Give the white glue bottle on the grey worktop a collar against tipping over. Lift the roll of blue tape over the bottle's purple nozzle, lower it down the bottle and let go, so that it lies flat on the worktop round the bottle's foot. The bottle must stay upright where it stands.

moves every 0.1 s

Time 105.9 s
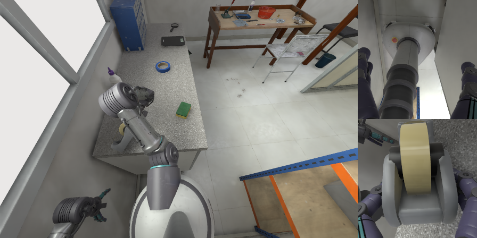C558 R444628316460549422458565563051t500470596i508532597m492532596e456569308 L428647238500600500491500600083t500550596i508451597m492451597e439593185

R498496502490514481500e501498499
R498497502490515481500e499499499
R498497502489516481500e502498500
R499497503489516481500
R500496503489516482500
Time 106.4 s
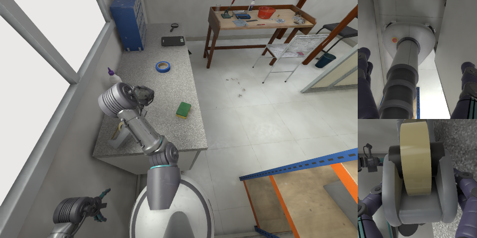C558 R442627317457550425502584555051t500470596i508533597m492532597e456569308 L428647238500600500491500600083t500550596i508451597m492451597e438593185

R500493502489516482500e502496497
R501489501490516484500e506492495
R503481498493515488500e505489487
R504474496497512493500
R504473496500508497500
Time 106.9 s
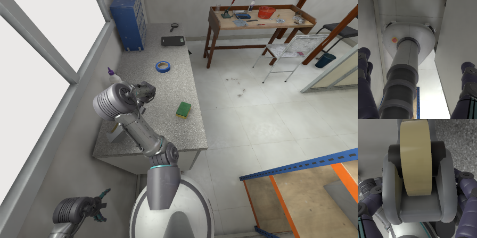C558 R443618317450553432538585537051t500470596i508533597m492533596e458564302 L428647238500600500491500600083t500550596i508451597m492451597e439593185

R503478497500505499500
R501487498
hold
R501498500500500500500
R501499500
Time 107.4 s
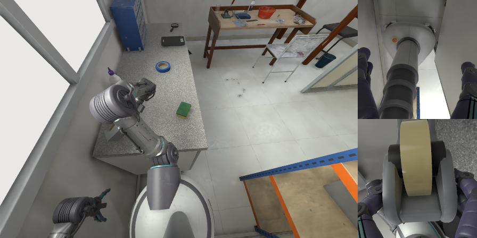C558 R443614316448554434541584536051t500470596i508533597m492533596e459562298 L428647238500600500491500600083t500550596i508451597m492451597e439593184

R500497501
R498490504499504501500
R497481508499509501500e509493496
R494475515499515502500e514490496
R492473522498521502500e512492497
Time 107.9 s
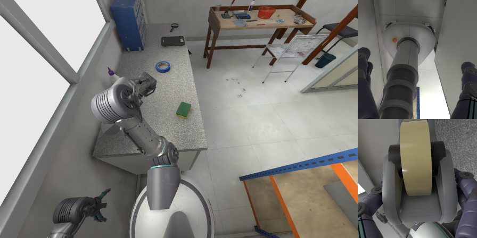C558 R441606322437553443545584528051t500470596i508533597m492533596e462560297 L428647238500600500491500600083t500550596i508451597m492451597e438593185

R493476527498524502500
R495479529498524502500
R497482532498524502500
R499485534498524502500
R502487535499524502500
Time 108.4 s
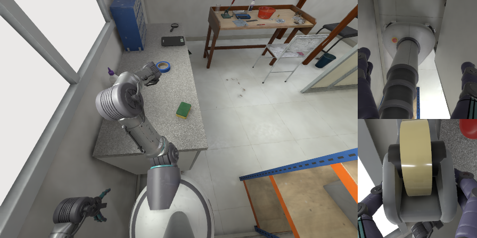C558 R438597339417550474551586503051t500470596i508533597m492533597e464559297 L428647238500600500491500600083t500550596i508451597m492451597e439593184

R505489536499524503500e496505507
R507491538500525503500
R508493539500524503500
R511494540500524503500
R513495540500524502500e500506512
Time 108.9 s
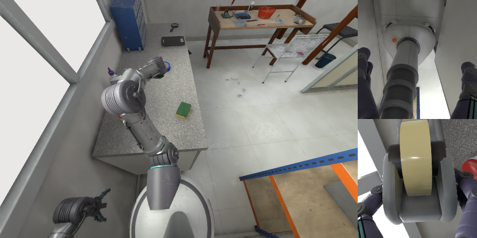C558 R442593361413547513544588481051t500470596i508533597m492533596e464561303 L428647238500600500491500600083t500550596i508451597m492451597e438593184

R515497539501523502500
R516499538501522502500
R518501538502522502500
R519502538502522502500
R519503537502522502500e499511514
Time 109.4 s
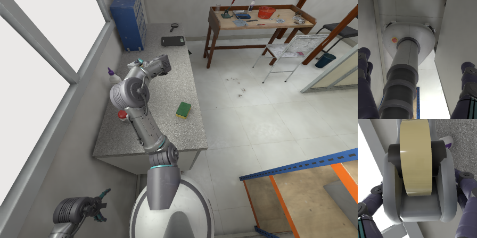C558 R451594383424544548531589466051t500470596i508533597m492533596e465565310 L428647238500600500491500600083t500550596i508451597m492451597e438593184

R520504536503521501500
R521507535503521501500
R521508535503521500500
R521510535503520499500
R520512534504520499500
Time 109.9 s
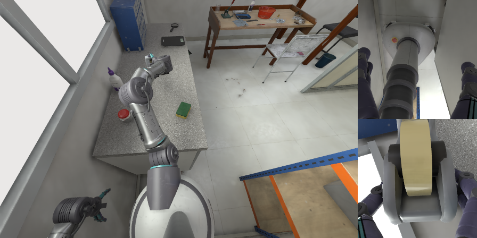C558 R461598401445542572518590461051t500470596i508533597m492533596e466572318 L428647238500600500491500600083t500550596i508451597m492451597e438593184

R519515534504519498500e499522518
R517517534504518497500
R514520534504517495500
R510522533504515494500
R504523531504512492500
